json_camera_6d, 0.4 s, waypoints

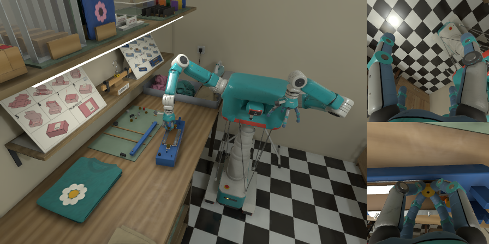R -96 39 1423, -4 80 60, 83 -30 46, 16, tips 0 -15 123, 15 0 123, 0 15 123, -14 0 123. L 518 -22 1112, -4 82 58, -95 -21 23, 126, tips 0 73 123, 73 0 123, 0 -73 123, -73 0 123. Base. Camera 1773, 4 -81 -58
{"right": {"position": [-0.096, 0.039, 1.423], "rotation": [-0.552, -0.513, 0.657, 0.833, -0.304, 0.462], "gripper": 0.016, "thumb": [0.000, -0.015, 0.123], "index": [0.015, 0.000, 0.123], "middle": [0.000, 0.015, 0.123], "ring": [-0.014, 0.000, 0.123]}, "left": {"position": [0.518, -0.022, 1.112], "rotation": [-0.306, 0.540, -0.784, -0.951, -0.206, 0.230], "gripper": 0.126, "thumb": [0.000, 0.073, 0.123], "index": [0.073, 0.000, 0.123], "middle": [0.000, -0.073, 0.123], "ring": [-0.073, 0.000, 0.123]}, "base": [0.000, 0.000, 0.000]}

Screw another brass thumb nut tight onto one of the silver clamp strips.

{"right": {"position": [-0.096, 0.039, 1.423], "rotation": [0.298, -0.558, 0.775, 0.954, 0.196, -0.226], "gripper": 0.001, "thumb": [0.000, 0.002, 0.114], "index": [-0.007, 0.000, 0.109], "middle": [0.000, -0.009, 0.108], "ring": [0.009, 0.000, 0.108]}, "left": {"position": [0.519, -0.023, 1.112], "rotation": [-0.306, 0.541, -0.784, -0.951, -0.206, 0.230], "gripper": 0.126, "thumb": [0.000, 0.073, 0.123], "index": [0.073, 0.000, 0.123], "middle": [0.000, -0.073, 0.123], "ring": [-0.073, 0.000, 0.123]}, "base": [0.000, 0.000, -0.001]}
